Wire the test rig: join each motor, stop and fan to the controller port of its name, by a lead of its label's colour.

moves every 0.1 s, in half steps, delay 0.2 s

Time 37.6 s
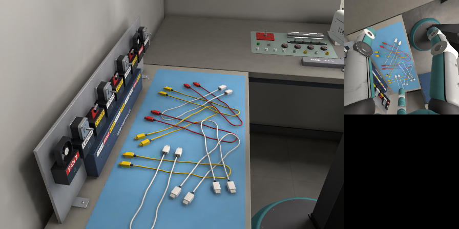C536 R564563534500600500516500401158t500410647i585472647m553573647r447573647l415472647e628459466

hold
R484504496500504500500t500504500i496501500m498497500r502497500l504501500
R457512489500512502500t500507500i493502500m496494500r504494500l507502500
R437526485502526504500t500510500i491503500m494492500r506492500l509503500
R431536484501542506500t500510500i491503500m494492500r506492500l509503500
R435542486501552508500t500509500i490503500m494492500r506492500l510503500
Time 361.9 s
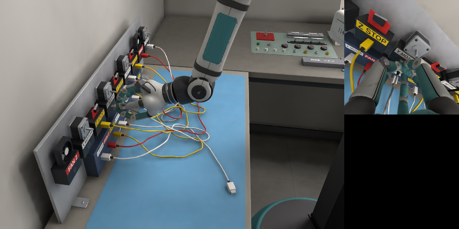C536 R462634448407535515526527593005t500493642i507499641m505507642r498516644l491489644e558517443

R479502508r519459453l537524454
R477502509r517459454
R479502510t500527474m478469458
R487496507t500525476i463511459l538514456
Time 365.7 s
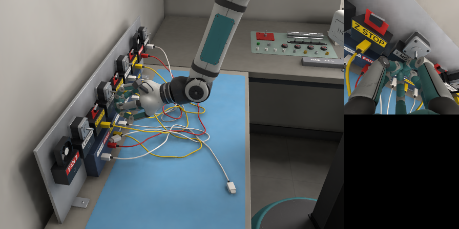C536 R460634449407534515526528593004t500492641i511501641m502508643r490508643l487496643e557518443

Rt500515490i486505487m489481484r514482484l522506484
Rt500523483i476508476m482473472r520474472l533509472
Rt500517488i480507481m485477477r516479478l525510478
Rt500509494i488505490m491484486r511486487l516509487
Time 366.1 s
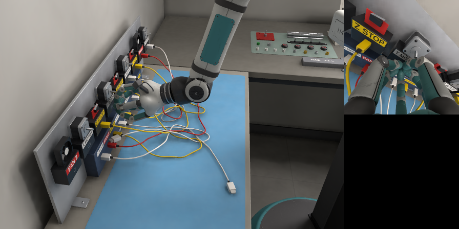C536 R460634449407534515526528593002t500492641i510500640m503508642r492507642l487497643e557518443

Rt500502499i495502497m496490493r506493494l507507494
Rt500497502i503499502m502497499r500499500l499504500
Rt500492505i510497506m507502503r495505504l493502504
Rt500493504m506502502r496504503
Rt500497501i505499503m502498500r499500500l499502500
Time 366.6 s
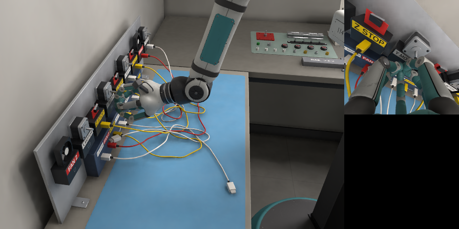C536 R460634449407534515526528593001t500493641i510500640m503508642r492507642l487496642e557518443

Rt500511493i490503492m492485489r509486489l516506489
Rt500521485i479507480m484474476r516476476l528509476
Rt500520485i478508478m485474474r516476475l527510475
Rt500513490i484506485m489479481r512482483l519510482
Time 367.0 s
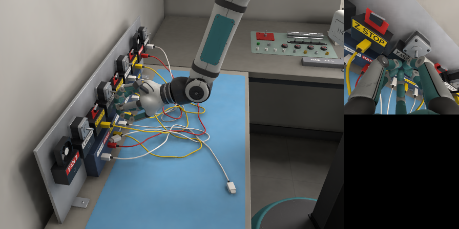C536 R460634449407534515526528593006t500490642i511500641m504509643r491508643l485497643e557518443

Rt500507496i491504493m495486490r507489492l512508491
Rt500501499i498501499m500492496r502495497l504506497
Rt500495503i506499504m505499501r497501502l497503502
Rt500492504i510497506m507502503r494505504l493501504
Rr495504503
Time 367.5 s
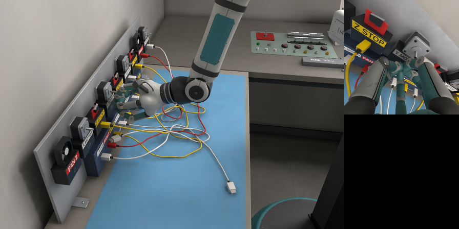C536 R460634449407534515526528593001t500493641i510500639m503508642r492506641l487496641e557518443

Rt500502499i501500500m500494497r501496498l504504497
Rt500515491i487504489m490481485r512483486l520507485
Rt500524483i477508477m483472473r518474474l531510473
Rt500519486i479508480m486475476r514478478l525510477
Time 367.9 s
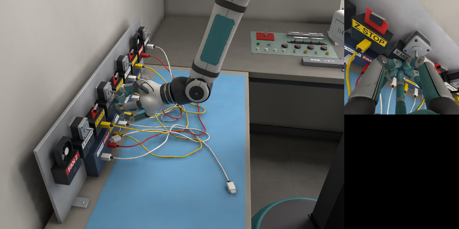C536 R460634449407534515526528593003t500492642i510499640m504509642r492507641l487497642e557518443

Rt500511492i487506488m492482485r509485487l516509487
Rt500505496i494503495m497488492r506492494l508507494
Rt500499500i501501501m502494498r502498500l501505499
Rt500493503i509498505m507501503r497505504l493502504
Rt500493503i510498505m507502503r497505504l493502504
Ri509498505m505501502
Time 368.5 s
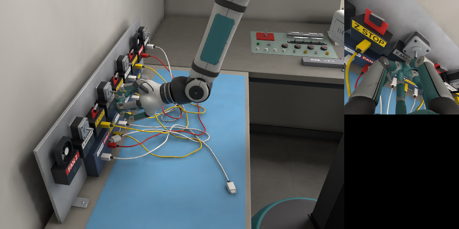C536 R460634449407534515526528593002t500492642i510499640m504508642r492506641l487495641e557518443

Rt500504498i501500500m498493496r504495497l505503497
Rt500516491i487504490m489481485r513483486l522506485
Rt500524483i477508477m482472472r519475473l532509472
Rt500519486i480508480m485474475r515478477l526510477
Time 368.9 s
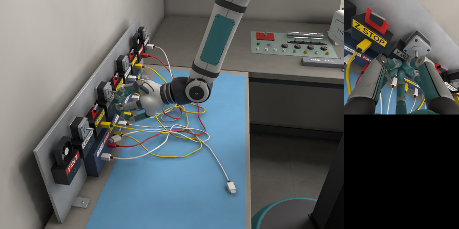C536 R460634449407534515526528593010t500487644i512499641m508511644r491509644l482497644e557519443

Rt500512492i487506488m490480484r510486487l516508486
Rt500506496i494504495m495487491r506492494l508506493
Rt500499500i501502501m500493497r502498500l501503499
Rt500494503i509499505m506500502r497505504l493501504
Rt500494503i510499505m505501502r496506504l493501504
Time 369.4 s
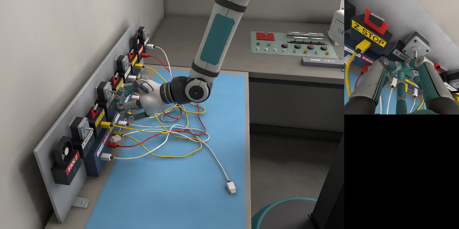C536 R460634449407534515526528593000t500493641i509499639m505509642r496505640l488496640e557518444

Ri509499505
Rt500507496i497502497m495489493r505493495l510504494
Rt500518488i484506486m486477481r514480482l526507481
Rt500523484i478508478m483472473r518475475l532508474
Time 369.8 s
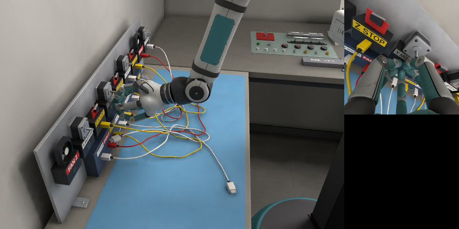C536 R460634449407534515526528593011t500487644i512499641m510512644r492510644l482497644e557519443

Rt500516488i482508483m486476477r513481481l523508480
Rt500510493i489506491m490482486r509488490l515506489
Rt500504497i496504497m495488493r505494496l507504495
Rt500498501i504501502m501495498r501500501l499502501
Rt500493503i511499506m505501502r497506504l492499504
hold
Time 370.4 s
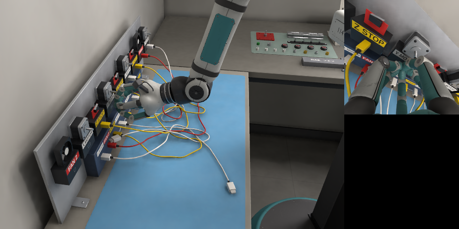C536 R460634449407534515526528593002t500491642i509499639m508509643r497505641l488497641e557518443

Ri509499505
Rt500508496i497503497m494488492r505492494l511504494
Rt500519488i484506485m486477480r514480482l526508481
Rt500523484i478509478m482472472r517476475l532509474
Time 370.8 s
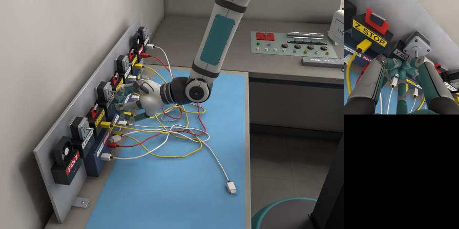C536 R460634449407534515526528593012t500486644i512499641m511512645r495510644l482496644e557519443

Rt500517488i482508483m485475477r513481481l524507480
Rt500510493i489506491m490482485r509487489l515505488
Rt500504497i496504497m495488492r505493495l507503495
Rt500498501i504501503m500495498r501500501l499500501
Rt500494503i511499506m505501502r497506504l492498504
Ri510499506m504500501
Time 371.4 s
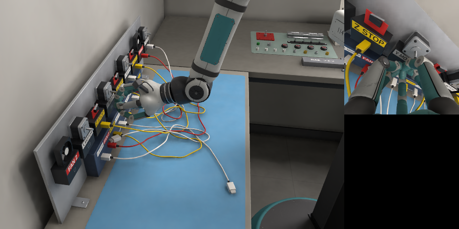C536 R460634449407534515526528593003t500491642i509499639m509510643r498505641l489498641e557518443

hold
Rt500507496i497503497m494488492r505492494l511503494
Rt500518488i484507485m485477480r513480482l526507482
Rt500523484i478509478m481472472r516475475l532509474
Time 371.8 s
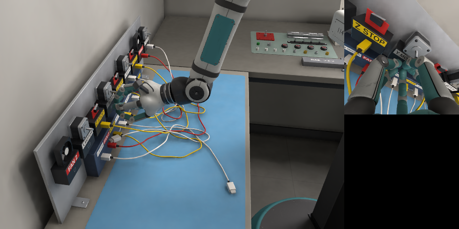C536 R460634449407534515526528593012t500487644i511499641m513512645r496510644l483496644e557519443

R502498500t500518487i481509482m484474475r514480479l525507479
R512508499501490490500t500511492i488507490m488481483r510486487l517505487
R526518499502478480500t500496500i504502501m499495496r500499499l499499499
R532526500501472478500t500485505i518497508m508507504r492511506l485495506
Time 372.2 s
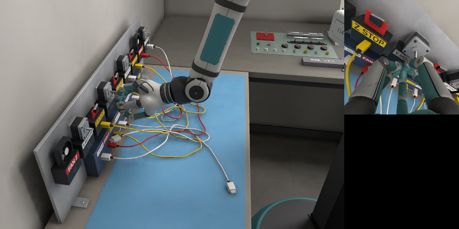C536 R461635448408536513524527593001t500493641i508499638m510509642r500505640l491499640e558518444

R528528499499470478500t500485505i519497508m508509504r491513506l483495506
R520532500499470476500m507507504r492511506
R512534501501470476500i506498503m502504502l494498503
R504536502501470476500t500499500i500499501m499502500r497502501l499499501
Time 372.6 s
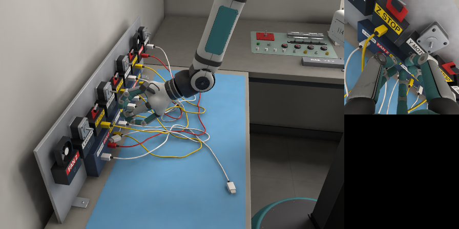C536 R466641447413549496510524597024t500479646i524496645m517515646r493514645l478495645e558515450

R500536502499472476500l502500500
R500534504500482484500t500501500i497499500m498500500r498501500
R502530502i497499500m498500500l502500500
R502522498m498500500r499500500l502500500
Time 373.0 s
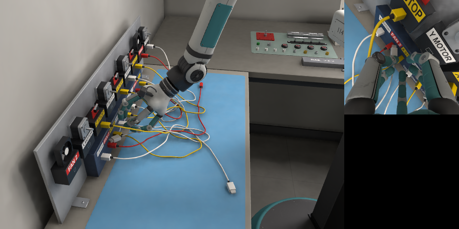C536 R467649447425563480494524597029t500477646i526495647m517518646r490517646l475493646e558517457

R502516498i500499500r500498500l500499500
R502510500t500504500i497500500m497498500r502495500l503500500
R504508502i496501500m497497500l504501500
R504504502t500504500i495501500m497497500r503495500
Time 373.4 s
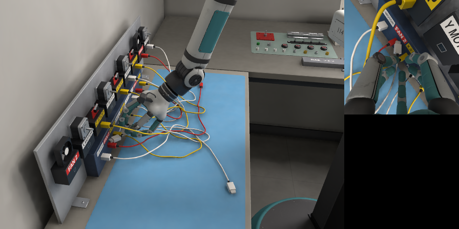C536 R467654447426564479493523597028t500478646i524493647m515518646r489517647l477493646e556521458

R506502503t500504500i495501500m497497500r503495500l504501500
R506500501t500504500i495501500m497497500r503495500l504501500
R506502501t500505500i494501500m496496500r503495500l505501500
R504502500t500505500i494501500m496496500r503495500l505501500
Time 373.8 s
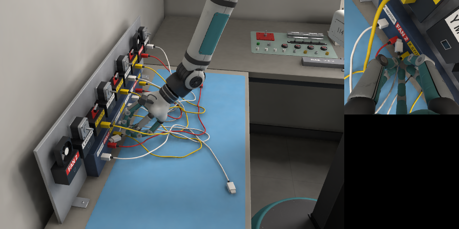C536 R467656447426564479493524597017t500483646i519494647m511515647r492511647l481494647e556522458

R504500502t500505500i494502500m496496500r504494501l505502500
R504496502t500505500i494502499m497495499r504494501l505503499
R504492500t500505500i494502499m496495499r505493499l506503499
R506486501t500505500i493502500m496495499r505493498l507503499
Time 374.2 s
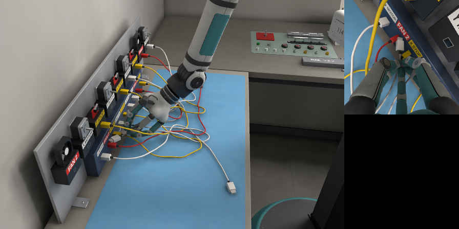C536 R468656448426564479493524597006t500489647i513496647m508511647r495508649l486494648e556523458

R508480501t500506500i492502501m495494501r505493497l507504499
R514472502t500507499i490503500m494493501l509504500
R518464502t500509499i489503497m493491498l511504499
R526458501m492490496l512505497
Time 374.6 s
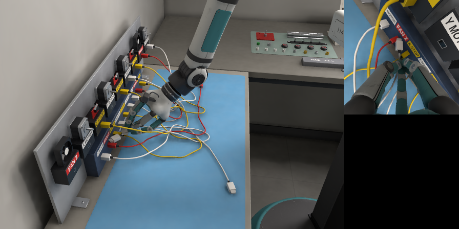C536 R469653448426564479493523597003t500492649i511497651m508510651r496506651l487495650e557520458

R532454500l512504496
R537458496t500510495i488503495m492489494r505494496l513504494
R539464492t500518490i477506488m485479487r512484489l524508487
R538474488t500526484i465510477m478469476r519474479l536511476
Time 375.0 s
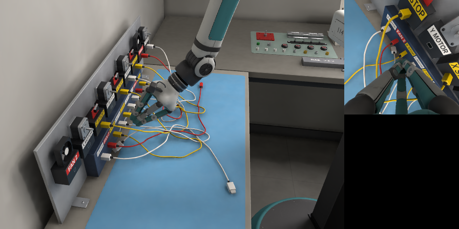C536 R476643447426564479493523597001t500493651i510498652m507510652r496505650l488497652e561509458

R534482488t500506498i493501498m495493497r502497499l508502497
R525490489t500501497i495501498m497493497r500498499l506502497
R517492494
R510496497
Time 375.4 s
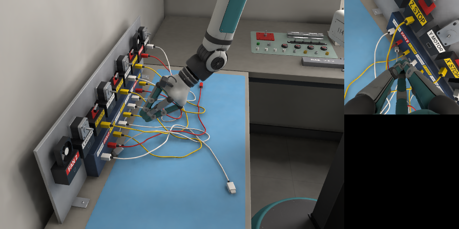C536 R482639445426564479493523597001t500493650i510498652m507510652r496505650l488497652e563504457

Rm496493497r500498499l506503497
Rt500506496i491504496m495491496r502496498l508504496
Rm495491495l508504495
Ri491504495m495490495r503495497l508504495
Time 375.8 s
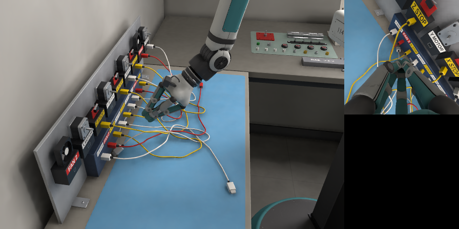C536 R484639444426564479493523597001t500491649i510497652m507509652r497504650l489496652e564502456

Rt500507496i490504495m494489495r503495497l509505495
Rr504494497l509505495
Rt500507496l509505494
Ri490505495m494489494r504495497l508505495
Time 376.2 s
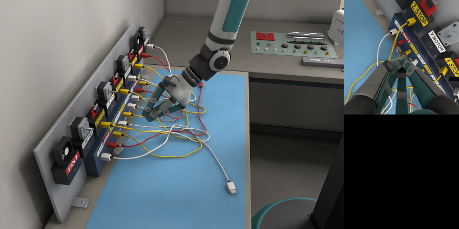C536 R484639444426564479493523597001t500491648i510497652m508509652r498503649l490496652e564503456

Rl509505494
R500502502500498500500t500506496i491505495m495490494r504496497l508505494
R497510506500496500500t500498497i499502497m500496496r499502500l501502496
R495518509500494498500t500489498i510499497m506505496r491513501l490498497
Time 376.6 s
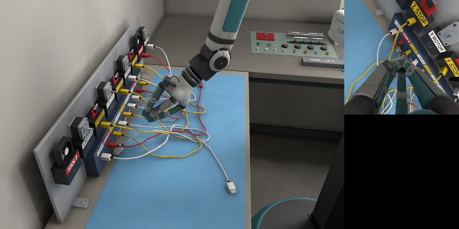C536 R484639444426564479493523597000t500491648i510497652m508509652r498503649l489496651e564503456

R495520511500494498500t500485498i515497495m509510495r488516498l486497496
R495518509500494498500t500488500m508509496r488516498
R495518509500494498500i509497498m505507498
R495518509500494498500i503499500m502503500r496505500l497499500
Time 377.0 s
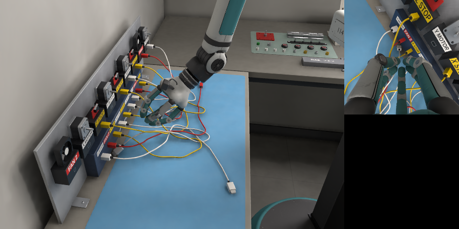C536 R482643446428565476489523597020t500479646i519496647m514514647r492511647l480495647e562506458

R495520509500494498500t500501500i500499500m499501500l500499500
R497516508500496498500t500501500l501500500
R498506504l502500500
R502500502i499500500m499500500
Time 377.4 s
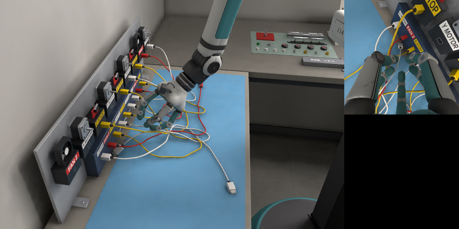C536 R481648447430566473485523596032t500476646i524493646m516518646r487518647l475493647e560510461

Rm499500500
Ri499500500m499500500l501500500
Ri499500500m499500500
hold
Rt500501500i499500500m499500500l501500500
hold
R502498498
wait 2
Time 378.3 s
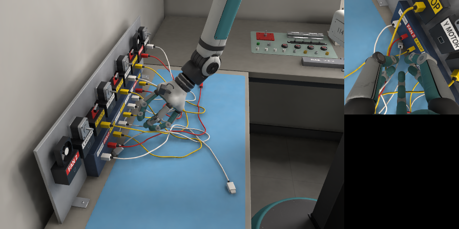C536 R481648448431567473485523596030t500477646i522493646m514519646r487518647l478493647e560511461

hold
R492506497500496502500
R483514494500492504500
R479518492500490504500
R483518492498490504500
